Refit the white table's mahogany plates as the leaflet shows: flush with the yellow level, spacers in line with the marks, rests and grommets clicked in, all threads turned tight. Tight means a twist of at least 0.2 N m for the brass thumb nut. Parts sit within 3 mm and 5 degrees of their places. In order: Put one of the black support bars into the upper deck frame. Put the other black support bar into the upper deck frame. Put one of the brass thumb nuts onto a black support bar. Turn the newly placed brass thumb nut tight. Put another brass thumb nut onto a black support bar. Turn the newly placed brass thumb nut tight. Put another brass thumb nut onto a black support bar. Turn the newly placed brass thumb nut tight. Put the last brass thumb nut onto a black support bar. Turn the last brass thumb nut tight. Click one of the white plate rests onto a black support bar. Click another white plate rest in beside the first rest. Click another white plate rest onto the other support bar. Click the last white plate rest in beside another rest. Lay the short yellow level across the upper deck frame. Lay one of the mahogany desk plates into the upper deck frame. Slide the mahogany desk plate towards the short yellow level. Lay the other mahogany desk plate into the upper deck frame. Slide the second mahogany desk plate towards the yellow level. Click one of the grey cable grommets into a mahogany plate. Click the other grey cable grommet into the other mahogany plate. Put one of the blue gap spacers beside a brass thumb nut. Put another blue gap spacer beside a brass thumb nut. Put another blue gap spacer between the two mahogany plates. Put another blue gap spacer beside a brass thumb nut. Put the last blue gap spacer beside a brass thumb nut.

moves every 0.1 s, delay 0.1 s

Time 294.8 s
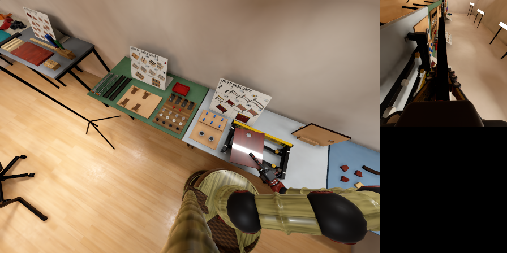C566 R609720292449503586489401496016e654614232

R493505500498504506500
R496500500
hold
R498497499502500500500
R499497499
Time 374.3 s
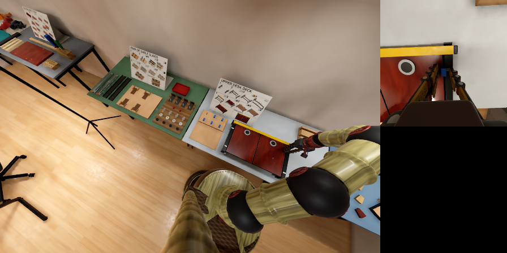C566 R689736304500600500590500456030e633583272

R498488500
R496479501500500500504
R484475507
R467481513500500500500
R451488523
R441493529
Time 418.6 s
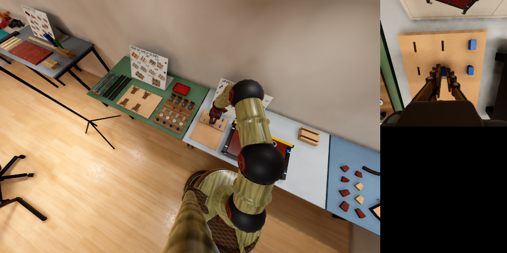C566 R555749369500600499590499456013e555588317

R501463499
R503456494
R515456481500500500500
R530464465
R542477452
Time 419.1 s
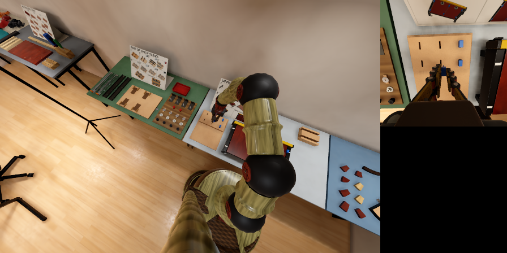C566 R559731364500600500590500456013e556574309

R546488448
R547496445
R547498445
R547499445
R547499445
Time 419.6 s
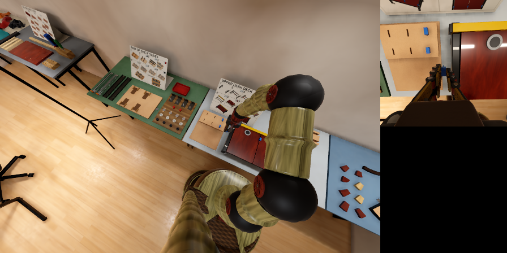C566 R581726339499600501590501456013e570563296

R547499444
R547499444
R547499444
R547499445
R546499446
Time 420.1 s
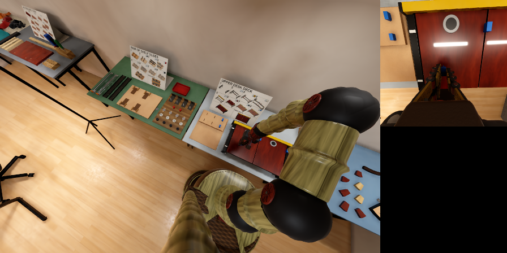C566 R602726315499600501590501456013e586558283

R544499448
R539500454
R532501463
R520505476
R510508487
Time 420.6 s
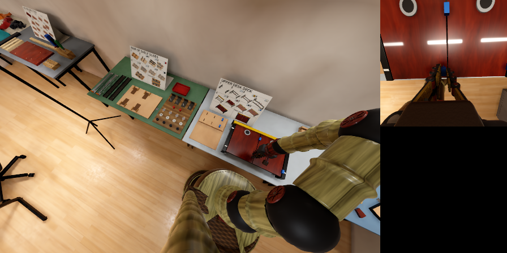C566 R623727291499600501590501456013e600557270

R503507495
hold
hold
hold
hold
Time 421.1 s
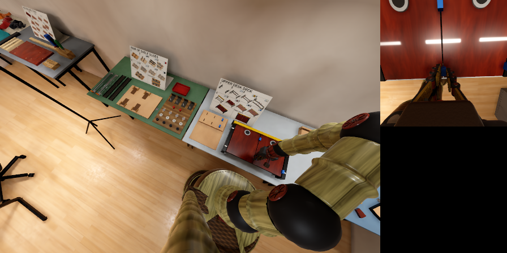C566 R625729289500600500590500456013e603559269

hold
hold
R499499500
hold
hold
hold
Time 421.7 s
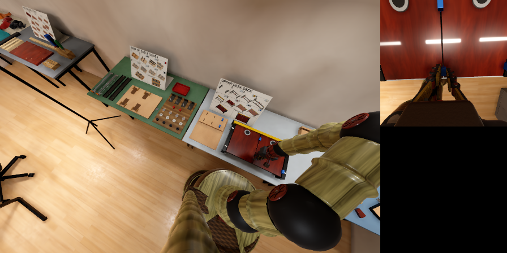C566 R625729289500600500590500456013e603559269

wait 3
R499503500
R498506500
R498507500
R500505500
R500503499
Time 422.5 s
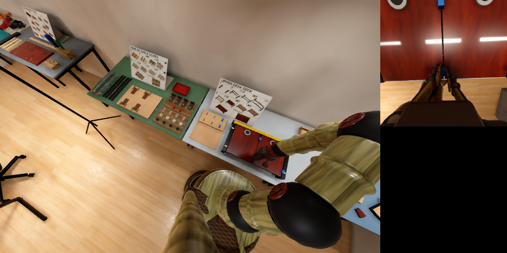C566 R624732289500600500590500456013e604561271

hold
hold
R499505499
R499510499
hold
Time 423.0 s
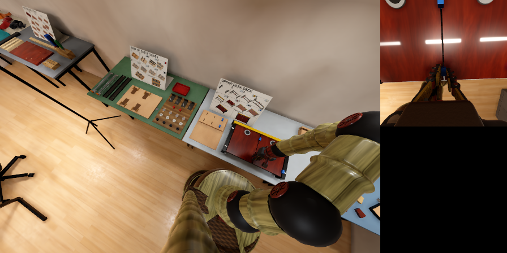C566 R624734289500600500590500456013e605563271

R500502500
hold
hold
R499501499500500500517
hold
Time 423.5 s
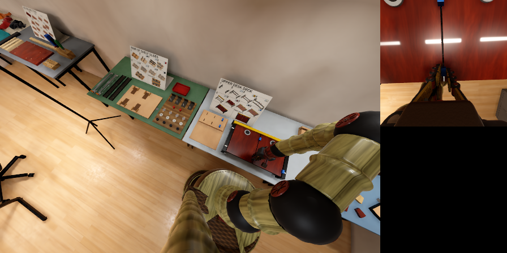C566 R625735290500600500590500456013e606564273

hold
R499501499
hold
hold
hold
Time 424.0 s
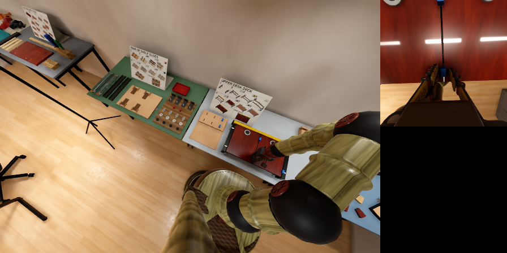C566 R624736289500600500590500456030e606565272

hold
hold
hold
hold
hold
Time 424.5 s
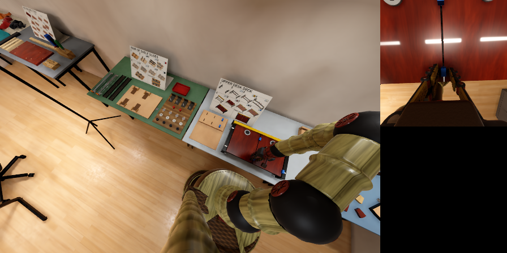C566 R624736289500600500590500456030e606565272

R500490499
R499482501501500500504
R493477511
R486480523500500500500
R479486539
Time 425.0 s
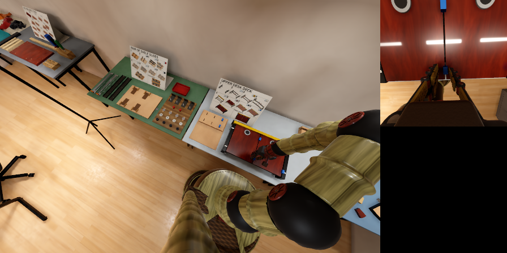C566 R622729292500600501590500456030e602560271

R473493550
R470497557
R469498558
R468499557
R469498557
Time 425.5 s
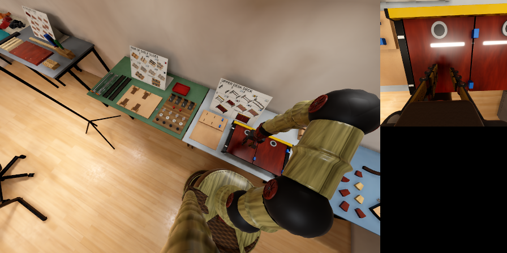C566 R609727318501600499590499456034e590560283

R469498557
R469498558
R469499558
R470499558
R470500558
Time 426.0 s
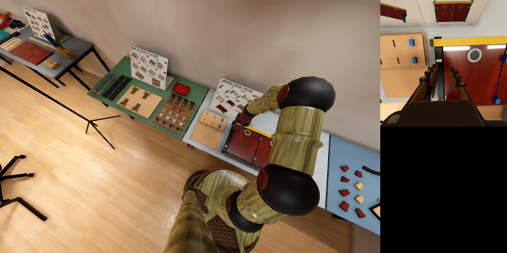C566 R594727348501600499590499456034e579565297

R470501557
R472507553
R475513548
R484523532
R492529515
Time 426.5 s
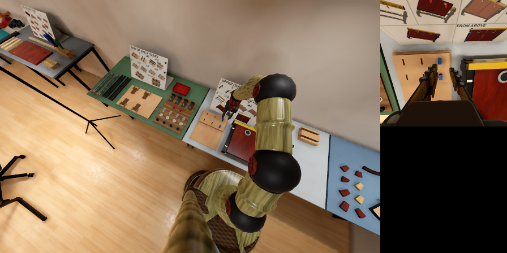C566 R580731374501600499590499456034e570576310

R499527503
R501519499
R501509498
hold
hold
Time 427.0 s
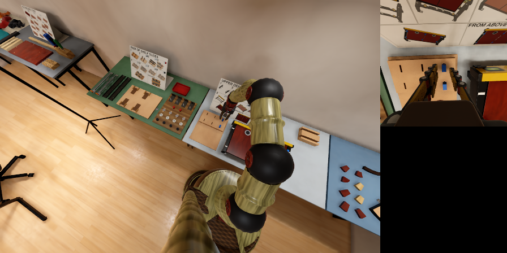C566 R578742376500600500590500456034e569586316

hold
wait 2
R501498498
R502498498
hold
hold
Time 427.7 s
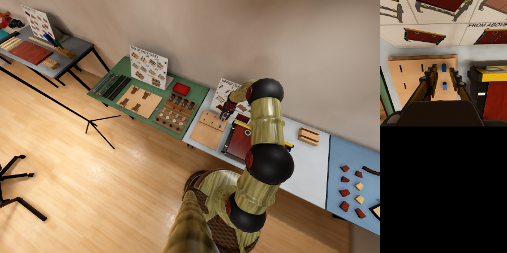C566 R579742376500600500590500456034e569586316

hold
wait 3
R500506498
R500514497
R500518497
R501514499
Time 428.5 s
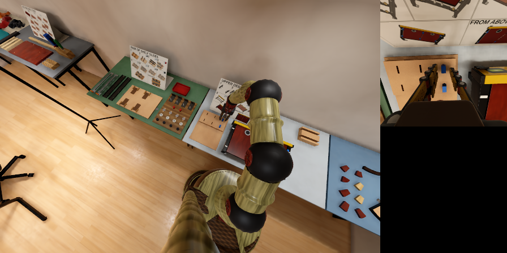C566 R579746376500600500590500456034e569589317

R501508498
R500502498
hold
R500498498500500500466
hold
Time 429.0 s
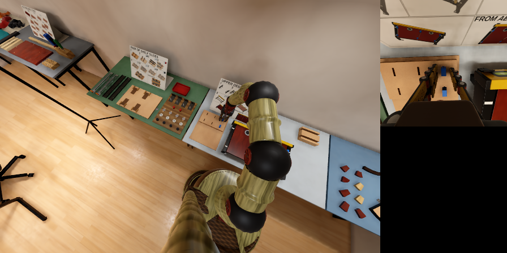C566 R579749376500600500590500456034e570592318

hold
hold
hold
hold
hold
hold
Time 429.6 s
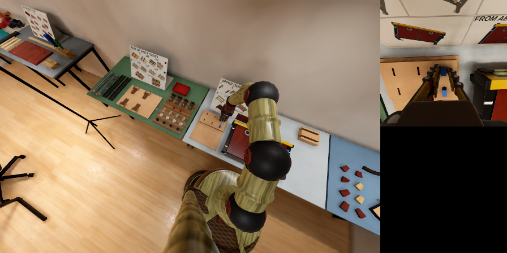C566 R579749376500600500590500456020e570592318

hold
hold
hold
hold
hold
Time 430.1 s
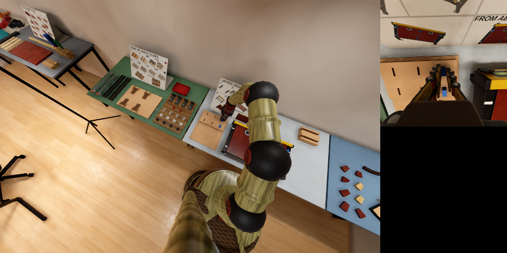C566 R579749376500600500590500456013e570592318

hold
R500488499
R500477499
R501463499
R502457495
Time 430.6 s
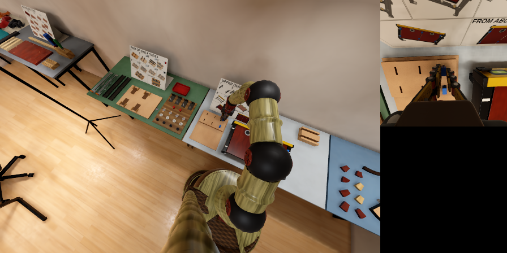C566 R579745376500600500590500456013e569589316

R511454484
R521459469
R531474455
R535489449
R533498452
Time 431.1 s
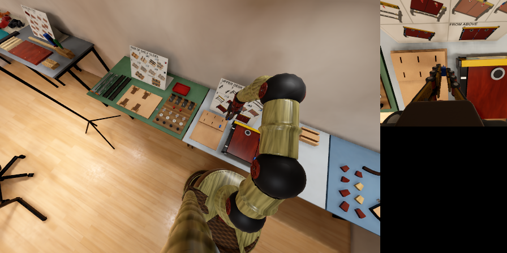C566 R586726366500600501590500456013e573571305

R527500461
R517504475
R508509486
R503507495
hold
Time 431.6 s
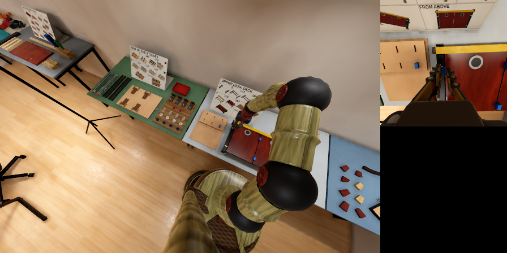C566 R597728350500600500590500456013e580568300

hold
hold
hold
hold
hold
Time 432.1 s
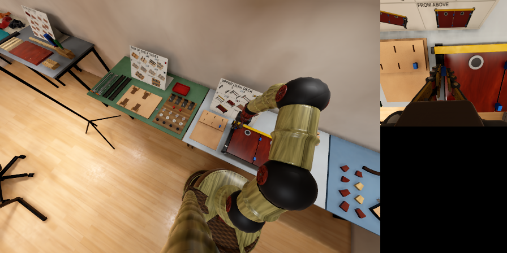C566 R597729349500600500590500456013e580568299

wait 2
R501502498
R502506498
R502508498
R501507498
hold
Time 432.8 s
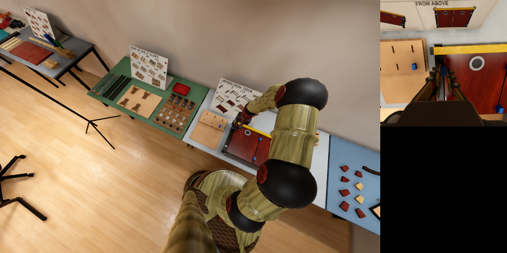C566 R598731350500600500590500456013e581570301

R500500498
hold
hold
R500505498
R500510498
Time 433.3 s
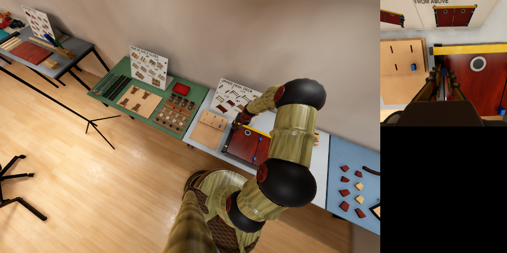C566 R598733349500600500590500456013e581571301

hold
R501502500501500500500
hold
hold
R501502499500500500517
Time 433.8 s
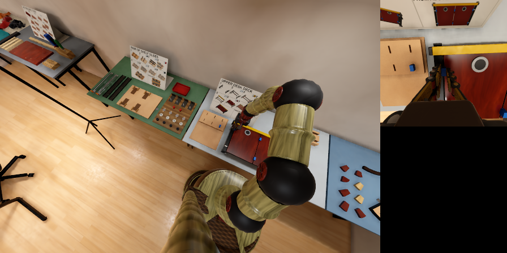C566 R598735350500600500590500456013e582573303

hold
hold
hold
hold
hold
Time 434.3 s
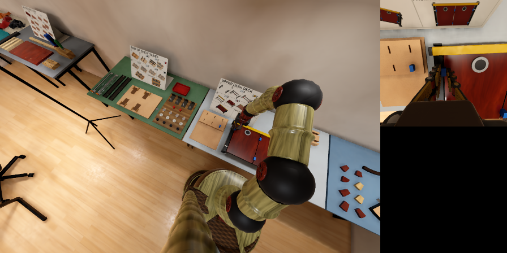C566 R598736350500600499590500456017e582574303

hold
hold
hold
hold
R500490498
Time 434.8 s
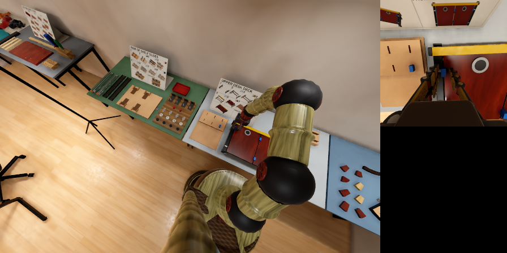C566 R598736349500600500590500456029e582573303

R498482499501500500504
R490476504501500500500
R478478508
R463485516
R452495521
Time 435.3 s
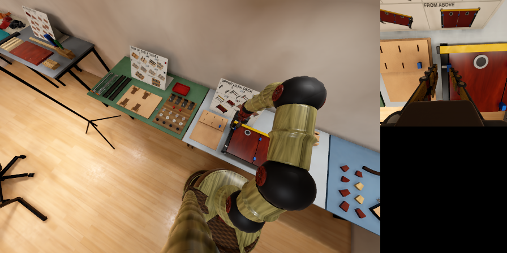C566 R591728352500600500590500456034e577568300

R450506522
R456515519
R473525510
R489530503
R500527498
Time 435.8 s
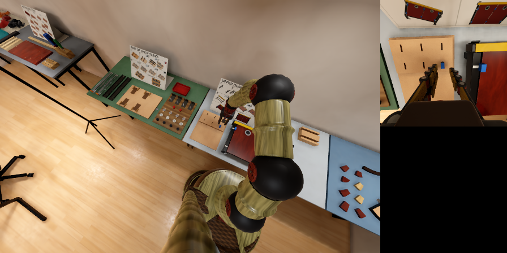C566 R572735361501600499590499456034e566573307

R502519498
R501508498
hold
R499498499
hold
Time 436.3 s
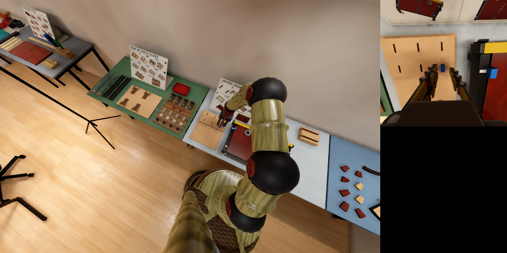C566 R572742361500600500590500456034e565580310

hold
hold
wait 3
R500506498
R499514498
R499518498
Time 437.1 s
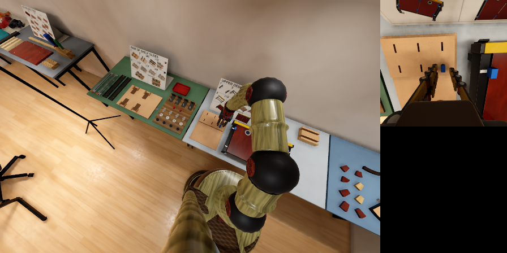C566 R572743361500600500590500456034e566580311

R499515500
R500508499
hold
hold
R500498498500500500466
